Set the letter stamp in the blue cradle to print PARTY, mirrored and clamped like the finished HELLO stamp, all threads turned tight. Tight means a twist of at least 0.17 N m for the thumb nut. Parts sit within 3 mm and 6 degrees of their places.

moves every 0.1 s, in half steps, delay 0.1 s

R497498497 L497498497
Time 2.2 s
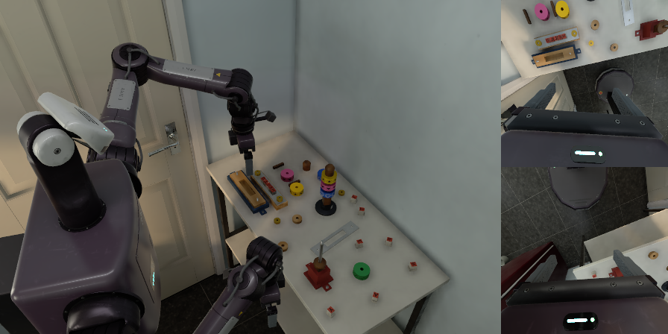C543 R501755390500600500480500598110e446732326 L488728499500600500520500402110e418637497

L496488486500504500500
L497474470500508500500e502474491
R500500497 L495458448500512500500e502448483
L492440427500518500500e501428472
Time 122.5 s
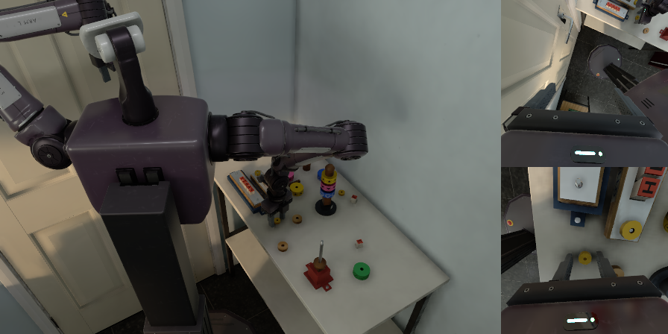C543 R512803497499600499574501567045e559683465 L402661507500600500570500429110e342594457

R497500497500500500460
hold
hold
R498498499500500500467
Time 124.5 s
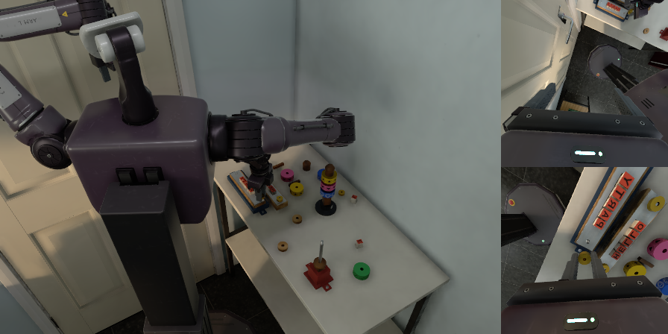C543 R497788516500600499539501592024e552684480 L401661508500600499570500429110e342594457

R486506509502490501500
hold
hold
hold
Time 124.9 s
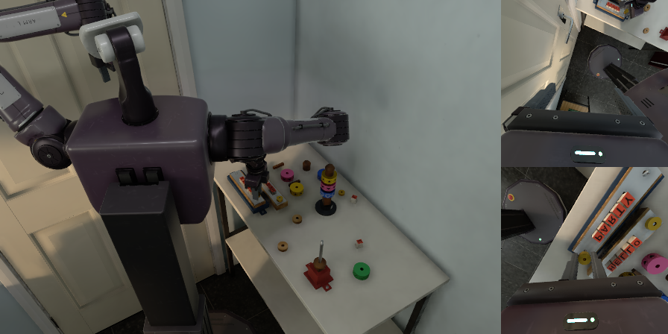C543 R495789517499600499535501594024e551685482 L402661507500600500570500429110e342594457

hold
R500500500
R498502499
R500506497
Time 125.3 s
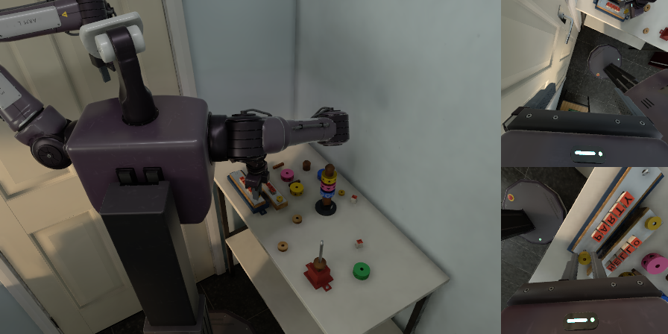C543 R495789518499600499535501594024e551685482 L402661507500600500570500429110e342594457

R500508497
R498510499
R498510499
R498508499
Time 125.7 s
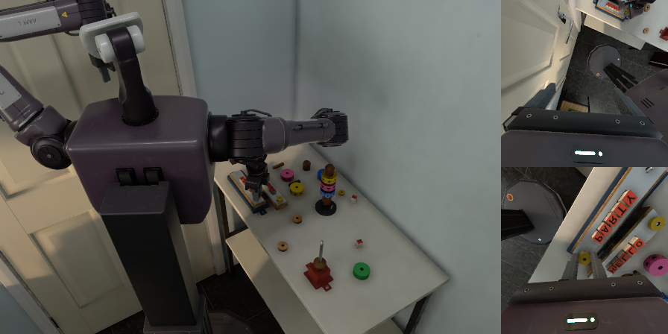C543 R495792518499600499535501594024e550686482 L402661507500600500570500429110e342594457

R498508499
R500508497
R500508497
hold
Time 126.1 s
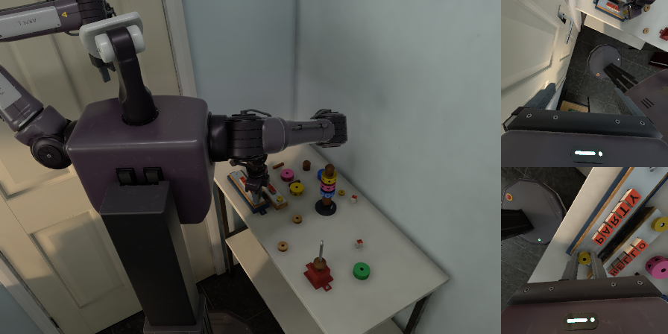C543 R495794518499600499535501594024e550686482 L401661507500600500570500429110e342594457

R500498497
hold
hold
hold
